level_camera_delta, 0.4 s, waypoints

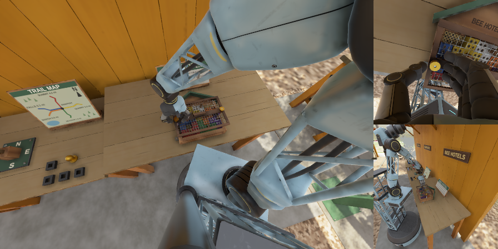R -58 611 319, 5 100 3, 89 -6 45, 40, tips 0 -33 176, 30 28 177, 0 30 178, -30 28 178. Base. Camera 759, 0 91 41, 100 0 0

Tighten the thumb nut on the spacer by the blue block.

R500498500500423500501t500500500i500502500m500500500r500501500 B500500500
